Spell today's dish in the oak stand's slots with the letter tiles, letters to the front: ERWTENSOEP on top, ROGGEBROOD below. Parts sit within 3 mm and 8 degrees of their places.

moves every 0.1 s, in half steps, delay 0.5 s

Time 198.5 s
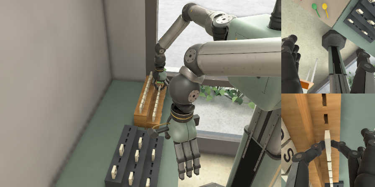C535 R527728585500600500598500480006t500487644i523577645m500511646r477578645e569593575 L524637366501600501470500595126t500576645i523426647m500426647r477426647e582538324

hold
hold
Rt500510496m500484493
Rt500503499m500494498
Rt500499500m500501500
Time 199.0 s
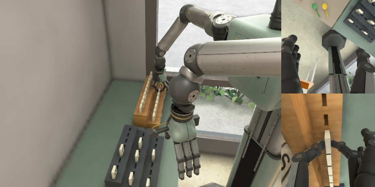C535 R527731585500600500598500480006t500487644i523577645m500511646r477578645e566594574 L524637366501600501470500595126t500576645i523426647m500426647r477426647e582538324

hold
R502498499t500499500
Rt500499500m500500499
Rt500498500m500502500
Rt500498500
Rt500498500
hold
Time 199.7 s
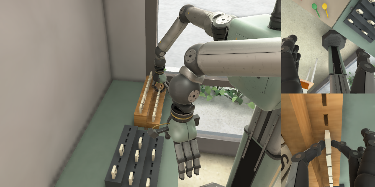C535 R527732585500600500598500480010t500486644i523577645m500513646r477578645e565594574 L524637366501600501470500595126t500576645i523426647m500426647r477426647e582538324

Rt500498500
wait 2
Rt500498500
R504494499t500497500m500501500
R504484499t500496500m500502500
R503470498i500506497m500503500r500506497
R501448494t500499500i500513493r500514492
R500432487i500514492m500502500r500516491e540472510 Le498500501
